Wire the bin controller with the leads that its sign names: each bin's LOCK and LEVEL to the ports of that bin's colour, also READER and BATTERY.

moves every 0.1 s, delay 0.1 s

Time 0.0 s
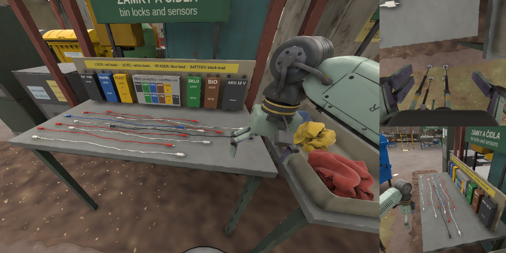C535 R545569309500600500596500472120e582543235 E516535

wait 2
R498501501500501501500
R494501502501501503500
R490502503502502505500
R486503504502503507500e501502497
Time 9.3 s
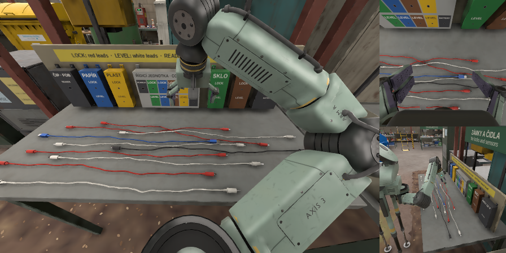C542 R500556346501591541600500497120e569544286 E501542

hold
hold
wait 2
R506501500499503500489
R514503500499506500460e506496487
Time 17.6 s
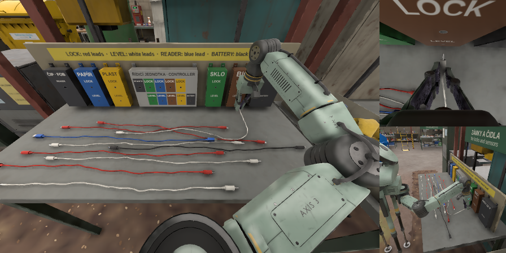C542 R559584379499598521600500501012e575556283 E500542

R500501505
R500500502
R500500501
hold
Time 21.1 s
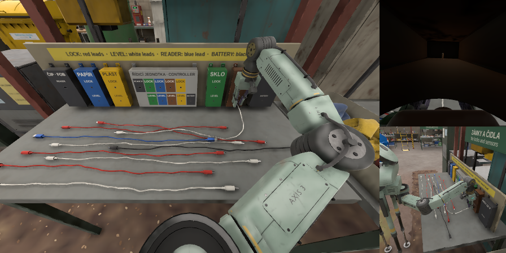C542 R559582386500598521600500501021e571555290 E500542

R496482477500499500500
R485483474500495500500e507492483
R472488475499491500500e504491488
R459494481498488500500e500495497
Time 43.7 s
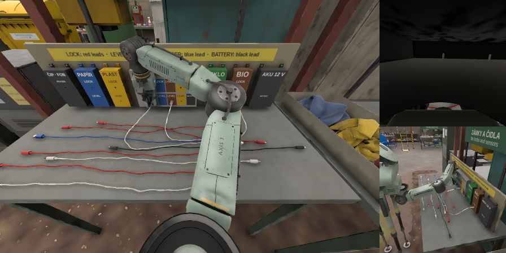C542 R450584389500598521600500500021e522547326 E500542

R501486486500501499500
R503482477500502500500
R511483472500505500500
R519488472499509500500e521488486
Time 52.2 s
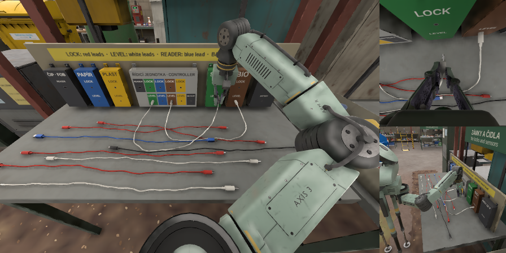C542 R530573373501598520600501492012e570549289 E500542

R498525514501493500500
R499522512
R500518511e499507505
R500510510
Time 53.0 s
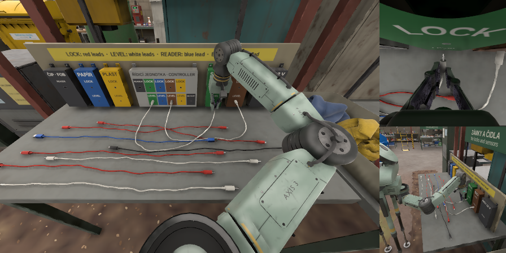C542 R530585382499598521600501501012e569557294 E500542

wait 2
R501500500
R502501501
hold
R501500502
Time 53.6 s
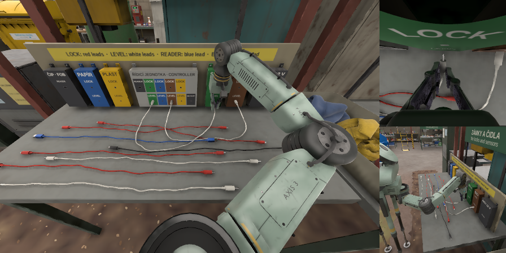C542 R530585382499598521600501500012e569557294 E500542

R500500504
R500499506
R500496505
R499493503
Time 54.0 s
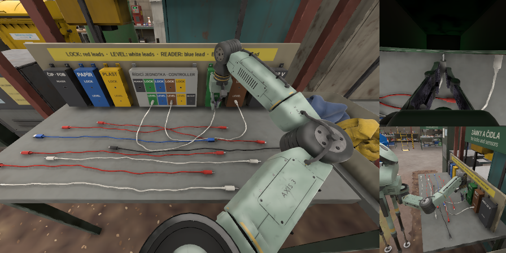C542 R530584384499598521600501501012e568557295 E500542

R499496502
R500500504
R500501508
R500501512
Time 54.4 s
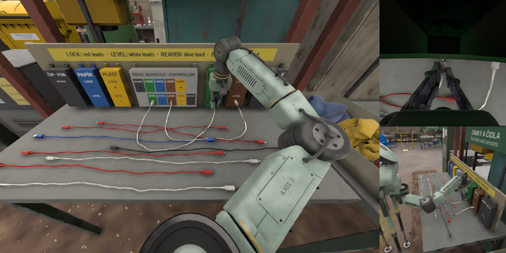C542 R530583385499598520600501501012e567556297 E500542

R499500513
R500500508
R500499504
hold
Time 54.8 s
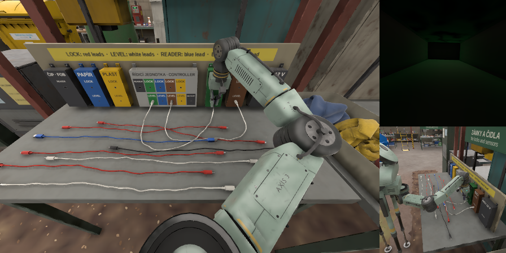C542 R530584388499598521600501501012e565556299 E500542

hold
R501500500
R501500499500499500510
R501500498500500500509
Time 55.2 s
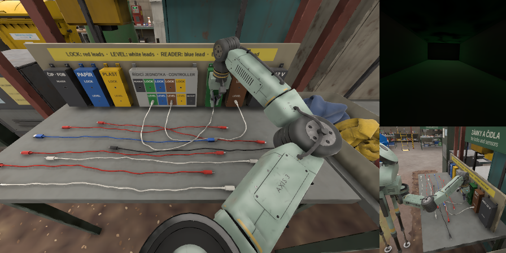C542 R530583388499598521600500501012e565556299 E500542

hold
hold
hold
R500497498
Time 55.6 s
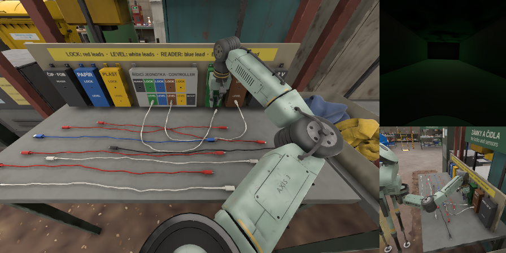C542 R530583388499598521600501501021e566556298 E500542

R500492494500500499500e500492497
R501485485e504488490
R503481476500501499500e508489484
R510484471499505500500e511492480
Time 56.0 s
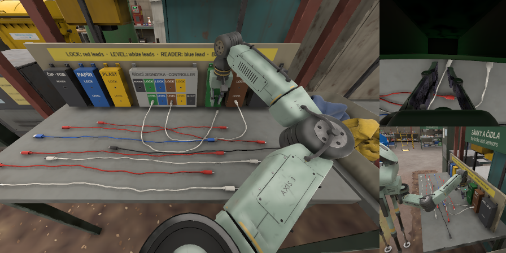C542 R531579383501598521600499500021e567554296 E500542

R517489471499510501500e513494476
R525494474498514501500
R531498478498517500500
R533501481498519500500
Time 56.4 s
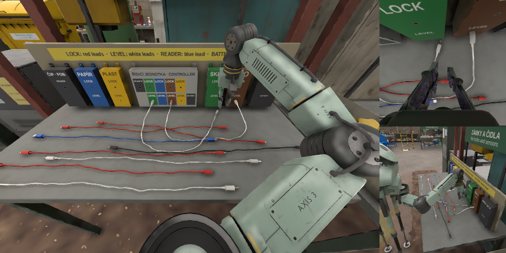C542 R539574371503598519599500484021e572551286 E500542

R534501481498519501500
R534501480498518501500e509496477
R533501481498518500500
R533500481498519500500e506493477
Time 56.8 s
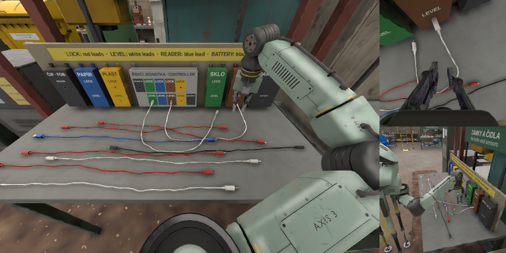C542 R554575362507599516590500457021e576551276 E500542

R533500481498518501500e503485474
R533501480499518501500e503487474
R533501480499519501500e504495478
R533502481499518501500e504499482
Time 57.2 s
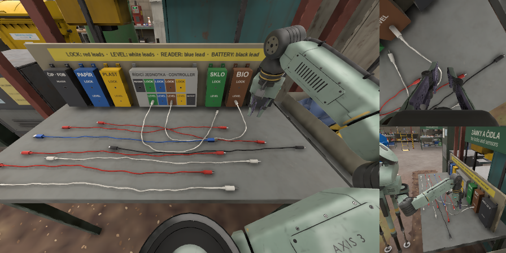C542 R568575354510599511574500433021e578546265 E500542

R533503481499518501500e503499483
R532503481499518501500
R532503481499518501500
R534504480499519501500
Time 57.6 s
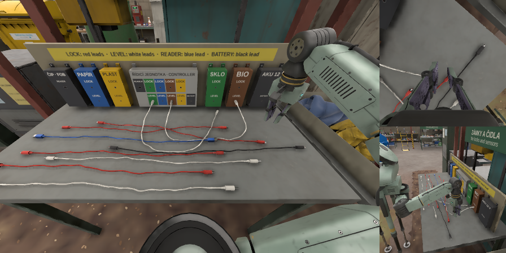C542 R582576345510599507553500415021e580546257 E500542

R534503480499519501500e502500486
R532502481499518501500e501499488
R532502481499518501500e500499488
R533503481500518502500e501500489
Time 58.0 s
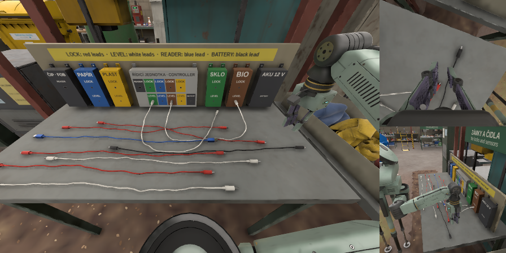C542 R597578336510600503527500404021e581547251 E500542

R531503482500517502500
R526504485500515501500
R520506489500511500500
R511505494500506500500
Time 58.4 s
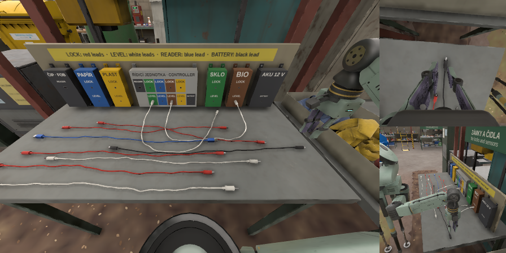C542 R609579329507600501503501400021e581548246 E500542

R505504497
R501502499
hold
hold
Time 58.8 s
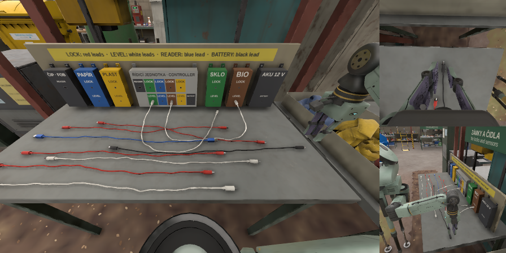C542 R611581327507600500500500400021e582549245 E500542

R495506500499500500500
R490514499499501500500
R486522499e502507491
R484526498
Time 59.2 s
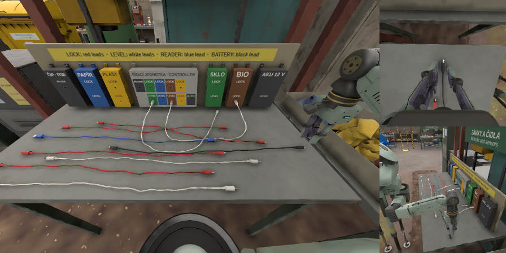C542 R609585327507600500499500400021e582550244 E500542

R487526499
R495522499
R498515500
R499508500
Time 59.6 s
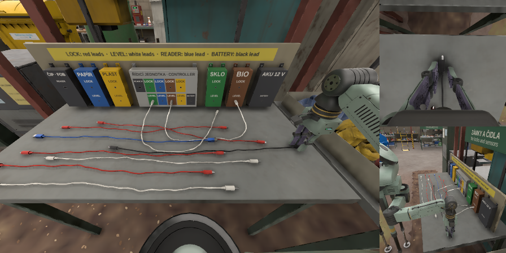C542 R604595327507600499499500400021e583555241 E500542

R500503500
hold
R501501500500500500479
hold
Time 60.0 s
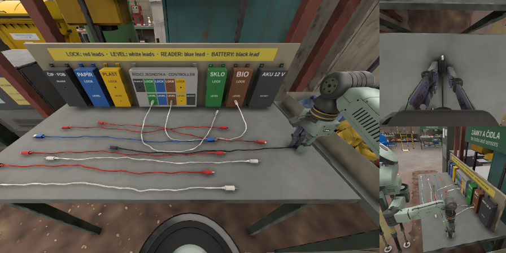C542 R604596327507600500499500400020e584556240 E500542

hold
hold
R500501500
hold
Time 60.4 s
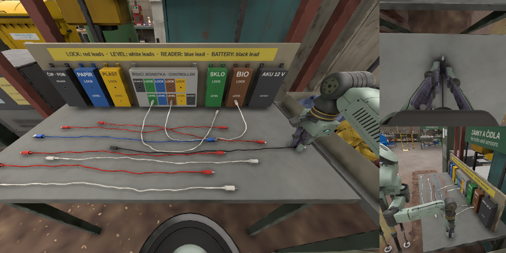C542 R604596327507600500499500400012e584556240 E500542

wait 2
R499496500
R498490500
R495478501500496500500e496485502
R493469502500492500500
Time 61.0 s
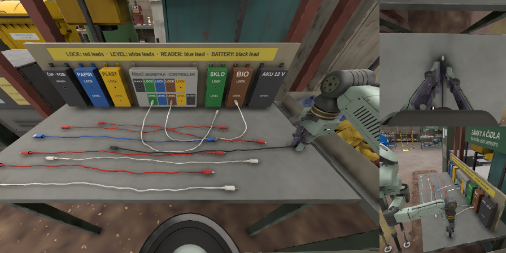C542 R604595327507600500499500400011e583555241 E500542

R493467506500488500500
R494471509500485499500
R496475513500483498500
R497477515500482498500
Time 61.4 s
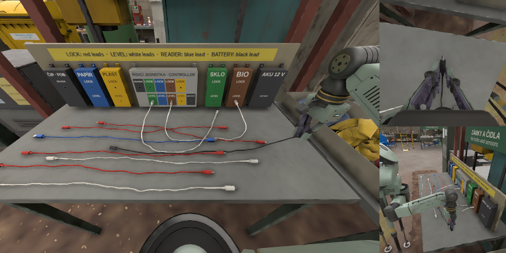C542 R601581329508600501516500401011e582549244 E500542

R497479516500482499500
R497480517500482499500e495491517
R497480517501483498500e494489515
R497481518501483498500
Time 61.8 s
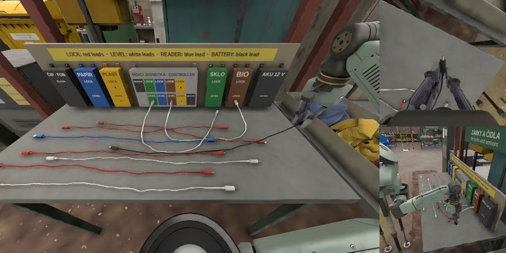C542 R600572336509600504542499409011e580545252 E500542

R497482519501482498500
R497485520501482499500
R497489522502483499500
R496493524502482499500
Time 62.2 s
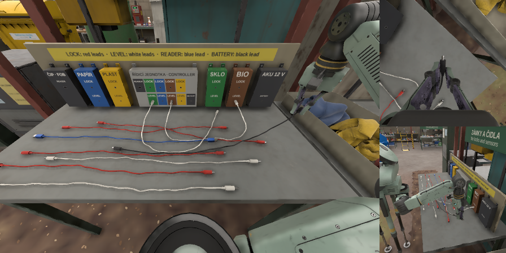C542 R599564344509599507565499424011e578542260 E500542

R496497526501482498500
R496500526501482498500e494499520
R496503526502483499500e494500518
R496504525502483499500
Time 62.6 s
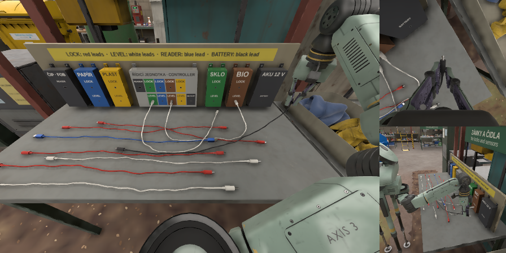C542 R597562355509599511583499445011e575542270 E500542

R496508524502483499500
R496512522502482499500
R497516520502482500500
R497518519502483500500
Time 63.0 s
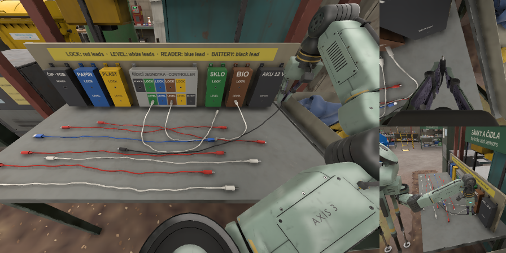C542 R596565366506599516595499469011e574545277 E500542

R497520518502483500500
R497520518502484500500
R498523516501488500500e500511508
R499525515501493499500e501510506
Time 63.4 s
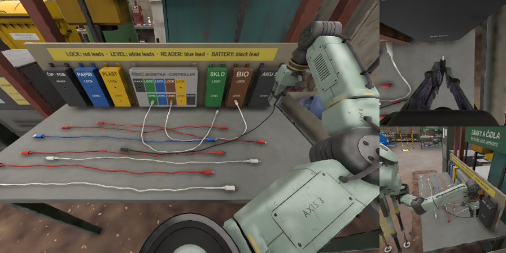C542 R594574374501598519600500494011e574551282 E500542

R499522513
R500518512
R500511509
R500504507
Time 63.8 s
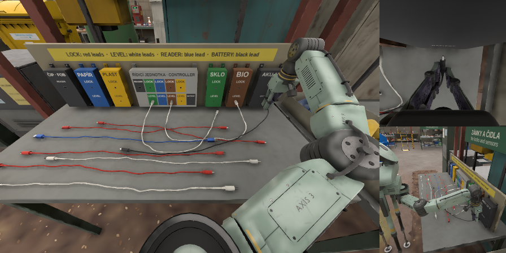C542 R594584380500598520600500500011e574556286 E500542

R500501504500500500500
R501500502
hold
hold
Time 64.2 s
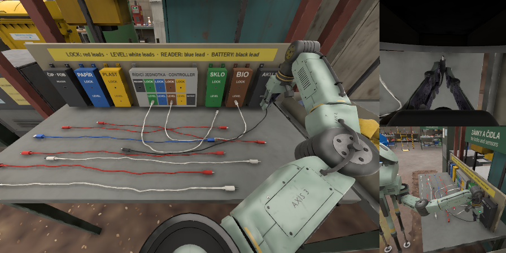C542 R594585382500598520600500500011e573556288 E500542

hold
R500499501
R500498502
R499499502
R499500503
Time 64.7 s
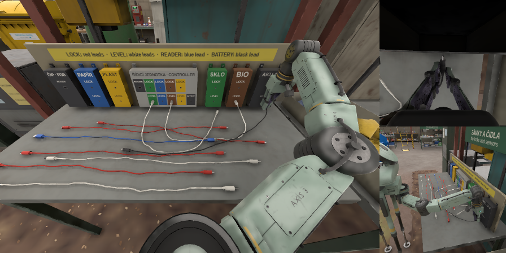C542 R594585383500598520600500500011e572556289 E500542

R500500504
R500499505
R500497505
R500494504
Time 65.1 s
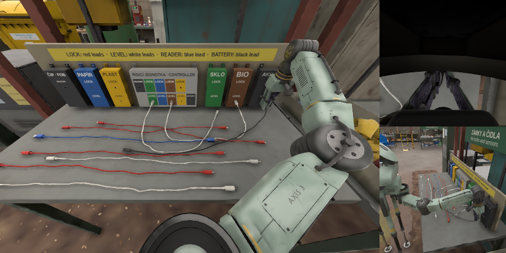C542 R594585384500598520600500500011e571556291 E500542

R500495504
R500497504
R499498506
R499498509
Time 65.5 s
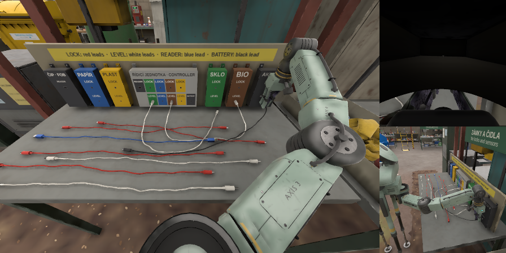C542 R594584385500598519600500500011e570555293 E500542

R499498510
R499498510
R499498509
hold
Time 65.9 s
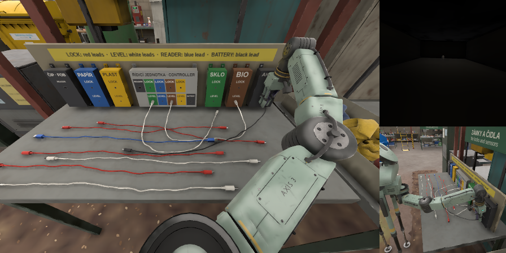C542 R594584387500598518600500500012e568555295 E500542

hold
hold
R500500502
R500500499500500500510
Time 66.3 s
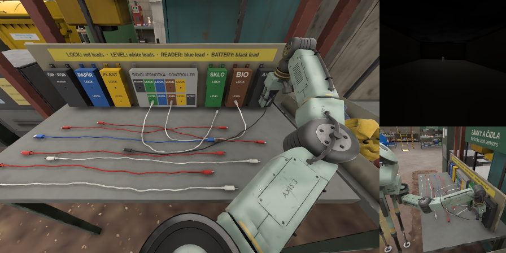C542 R594584387500598520600500500012e569555294 E500542

R500500498500500500509
hold
hold
hold
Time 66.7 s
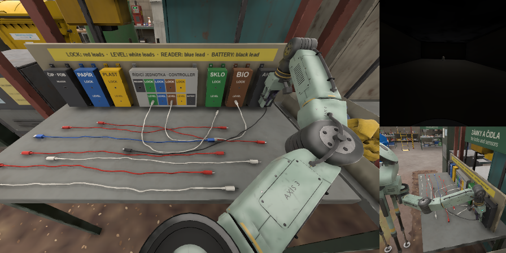C542 R594584387500598521600500500021e569556293 E500542

R500497498
R500492494
R499485485e506491487
R496482477500499500500e510489479
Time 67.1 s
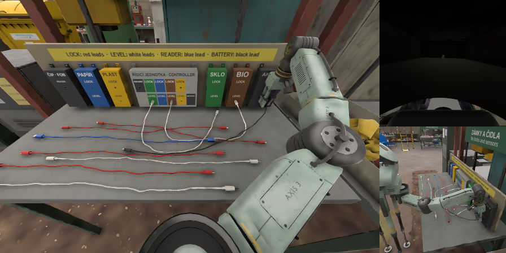C542 R594582385500598521600500500021e570555292 E500542

R486484472499496501500
R474488472499493501500
R462494477499490500500
R453499481498488500500e508501483
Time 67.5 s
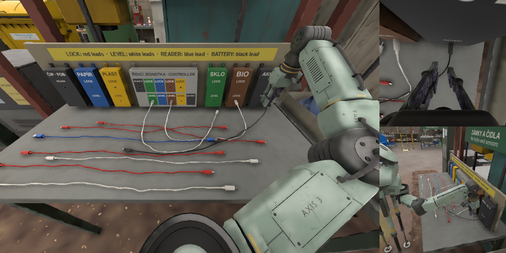C542 R588575375499598520600500506021e575552281 E500542

R448501483498487500500e505499489
R449500484498487501500e503501493
R447501483498487501500e502502497
R448501484498487501500e501502499
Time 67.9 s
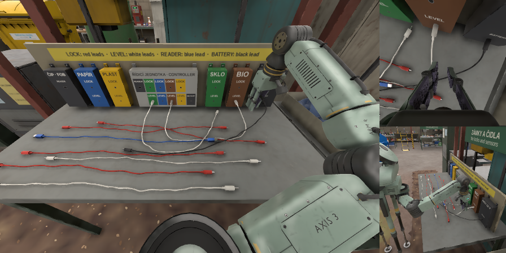C542 R566575367496598518597499524021e578552274 E500542

R449501484498487500500e499499501
R448500484499487500500e497489498
R448500484499487501500e495485499
R449501483498487501500e495491505
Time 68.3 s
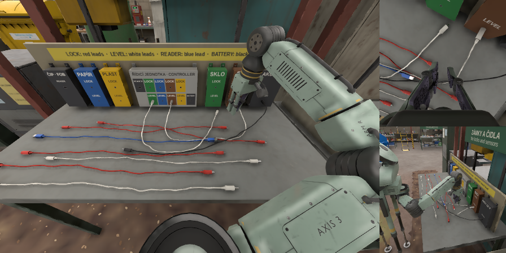C542 R544575360494599515591499542021e577550273 E500542

R448502484498487500500e494496511
R447501484499487500500e492496515
R449501484499487500500e492496515
R448502484499487500500e490495518
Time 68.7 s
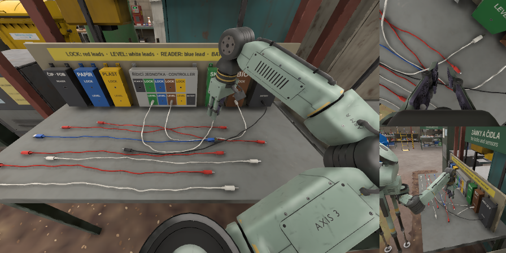C542 R521575353492599512581499559021e575547277 E500542

R449503484498487500500e487494521
R449502484498487500500e486501527
R450502484499487500500
R450503484499487500500
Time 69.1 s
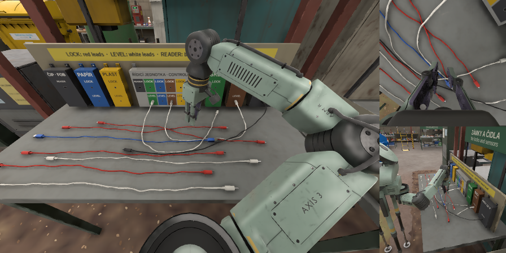C542 R498576346491599509568500574021e569545287 E500542

R449503484499488499500
R450503484499488499500e474490525
R449502484499487500500e471489525
R449501483499487500500e468490526
